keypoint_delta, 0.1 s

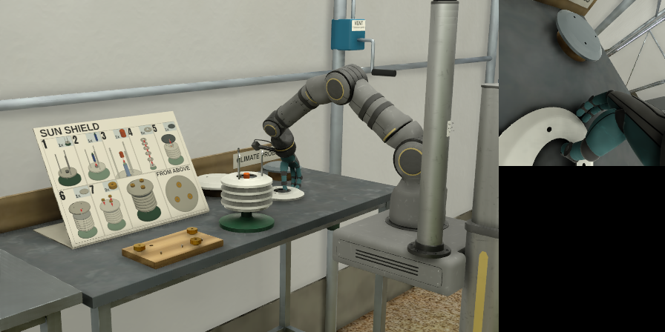R 124 497 1903, -2 98 -20, 56 17 81, 44, tips 13 11 104, 20 67 105, 6 68 105. Base. Camera 1355, 0 22 98, 100 0 0

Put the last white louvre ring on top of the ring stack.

R499500500503502503498500496t500501500i500500500m500500500 B500500500
